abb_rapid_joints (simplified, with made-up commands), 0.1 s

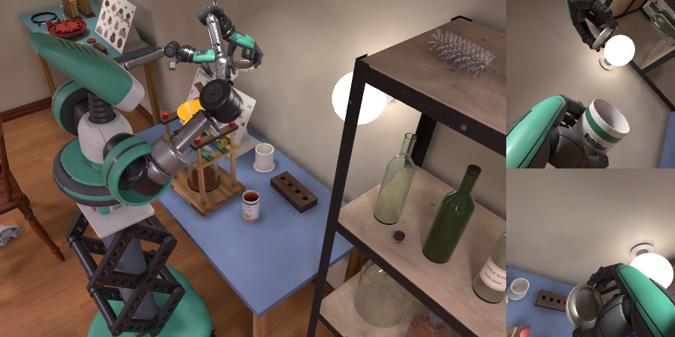R joints 127 13 -87 73 81 -103 73, 521 -19 1336, 0 -3 -100, 94 -33 1, 64, tips 15 8 124, 24 87 125, 6 87 126, -10 43 56, -22 42 51. L joints 60 63 -42 110 94 -36 -17, 555 148 1210, 47 -42 -77, -49 60 -63, 58, tips 17 -14 124, 20 -87 127, 4 -87 126, -13 -86 122, -28 -86 110. Torso joints 324. Base. Camera -277 -1098 2045, 46 59 -66, 79 -61 1
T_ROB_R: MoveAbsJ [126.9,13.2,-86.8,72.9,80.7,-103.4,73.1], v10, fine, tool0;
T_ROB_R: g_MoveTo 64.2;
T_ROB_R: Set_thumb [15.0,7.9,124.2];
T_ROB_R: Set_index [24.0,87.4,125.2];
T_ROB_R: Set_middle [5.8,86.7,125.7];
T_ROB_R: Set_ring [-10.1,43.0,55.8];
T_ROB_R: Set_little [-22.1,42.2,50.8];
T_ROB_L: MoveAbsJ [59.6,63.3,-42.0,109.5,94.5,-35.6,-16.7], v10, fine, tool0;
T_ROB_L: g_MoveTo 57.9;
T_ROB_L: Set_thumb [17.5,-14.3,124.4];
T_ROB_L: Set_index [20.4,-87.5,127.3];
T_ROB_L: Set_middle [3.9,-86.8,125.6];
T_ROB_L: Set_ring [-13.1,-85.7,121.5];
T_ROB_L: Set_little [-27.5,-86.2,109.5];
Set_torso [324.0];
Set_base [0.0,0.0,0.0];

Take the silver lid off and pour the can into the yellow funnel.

T_ROB_R: MoveAbsJ [127.1,13.2,-86.6,73.3,80.8,-103.7,73.4], v150, fine, tool0;
T_ROB_R: g_MoveTo 48.8;
T_ROB_R: Set_thumb [15.2,19.9,123.3];
T_ROB_R: Set_index [22.5,80.0,125.2];
T_ROB_R: Set_middle [5.9,81.7,125.3];
T_ROB_R: Set_ring [-10.4,42.4,56.0];
T_ROB_R: Set_little [-21.5,41.8,51.1];
T_ROB_L: MoveAbsJ [59.4,63.8,-41.7,110.1,94.7,-35.4,-16.6], v150, fine, tool0;
T_ROB_L: g_MoveTo 43.1;
T_ROB_L: Set_thumb [17.0,-41.9,118.4];
T_ROB_L: Set_index [20.6,-81.8,127.6];
T_ROB_L: Set_middle [4.6,-70.8,123.3];
T_ROB_L: Set_ring [-12.5,-82.8,121.3];
Set_base [22.9,-10.5,0.1];
